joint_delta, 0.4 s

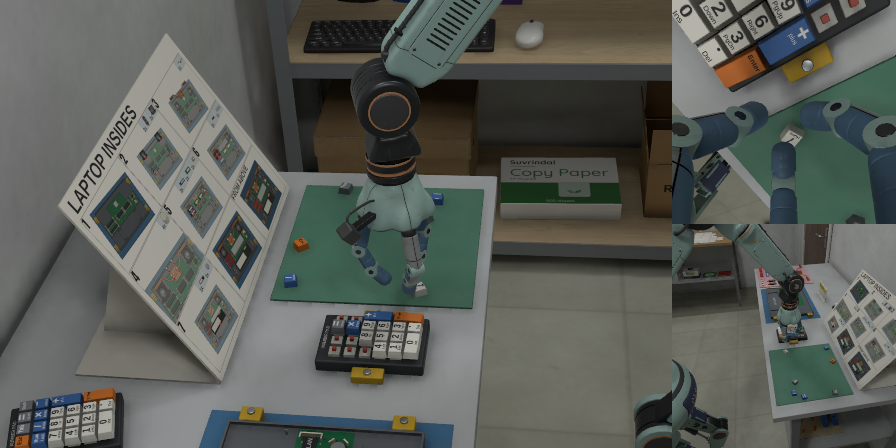R joints -15 31 103 3 40 76, 461 147 63, -3 5 -100, 46 -88 -6, 26, tips 0 -21 147, 18 10 146, -18 10 147. Torso joints 290. Base. Camera 338 1250 960, 14 -80 -59, -99 -12 -8

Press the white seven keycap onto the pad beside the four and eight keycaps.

R516489557456447933499t500500500i500500500m500500500 B500500500
